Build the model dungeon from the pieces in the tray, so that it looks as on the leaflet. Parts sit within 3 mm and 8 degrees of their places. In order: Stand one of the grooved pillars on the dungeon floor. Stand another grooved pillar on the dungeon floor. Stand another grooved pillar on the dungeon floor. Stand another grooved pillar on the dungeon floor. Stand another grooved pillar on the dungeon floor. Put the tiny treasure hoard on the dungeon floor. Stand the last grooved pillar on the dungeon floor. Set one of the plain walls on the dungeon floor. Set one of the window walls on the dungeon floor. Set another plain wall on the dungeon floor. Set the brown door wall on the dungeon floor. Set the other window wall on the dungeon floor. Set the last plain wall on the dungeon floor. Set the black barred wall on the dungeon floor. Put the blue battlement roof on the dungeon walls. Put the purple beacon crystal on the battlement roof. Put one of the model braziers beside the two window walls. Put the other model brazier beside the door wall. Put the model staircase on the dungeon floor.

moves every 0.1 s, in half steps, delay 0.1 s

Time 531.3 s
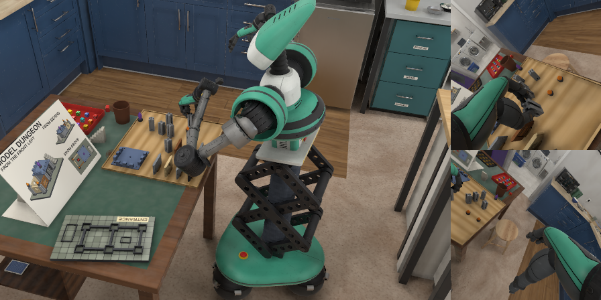C538 R535729732500600500402500522096t515488623i521606624m504606625r487607622l472604602e610746738 L478770656501600502580501440019t516470624i523436625m507436625r490457556l478458551e483757566

L446506399500488500500
L444504398500488500500
L444504398498488499500
L443504400498488499500e537432394
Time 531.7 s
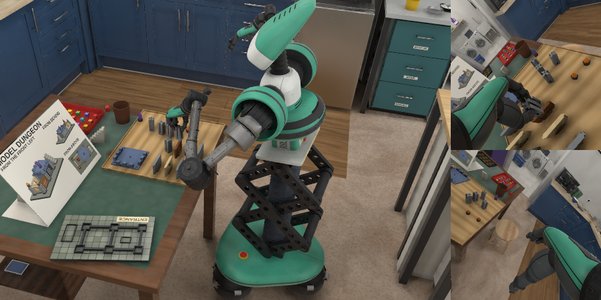C538 R535729732500600499402500522096t515488623i521606624m504606625r487607622l472604602e610746738 L466772635500600502585501448019t516470624i523436625m507436625r490457556l478458551e488752542

L445504401499488502500
L444504398499488502500
L444504398500488500500
L443504400500486500500
